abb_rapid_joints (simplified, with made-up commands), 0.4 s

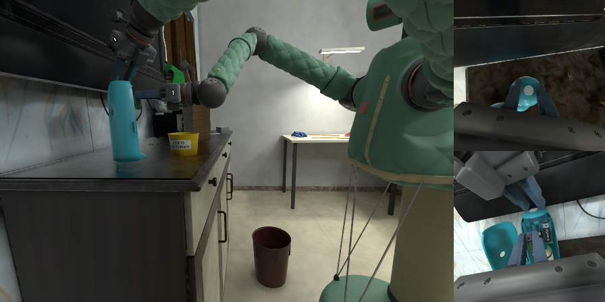R joints 121 2 -127 97 19 -71 -53, 904 202 1140, 99 14 -1, 14 -99 0, 12. L joints 106 44 -92 92 82 -59 -151, 964 192 1191, 63 -28 -72, -41 -91 0, 28. Torso joints 606. Base. Camera 598 786 1077, 9 -98 -17, -100 -9 -2
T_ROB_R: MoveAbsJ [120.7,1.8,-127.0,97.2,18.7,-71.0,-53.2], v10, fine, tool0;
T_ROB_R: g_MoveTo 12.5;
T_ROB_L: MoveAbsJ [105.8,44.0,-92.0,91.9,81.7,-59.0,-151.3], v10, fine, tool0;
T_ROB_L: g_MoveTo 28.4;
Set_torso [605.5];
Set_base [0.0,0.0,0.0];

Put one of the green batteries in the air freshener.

T_ROB_R: MoveAbsJ [120.4,0.9,-127.7,95.0,18.6,-70.3,-53.1], v40, fine, tool0;
T_ROB_R: g_MoveTo 0.3;
T_ROB_L: MoveAbsJ [105.2,43.7,-92.5,91.4,82.1,-59.4,-151.7], v30, fine, tool0;
T_ROB_L: g_MoveTo 28.5;
Set_torso [604.5];
Set_base [0.0,0.2,0.0];
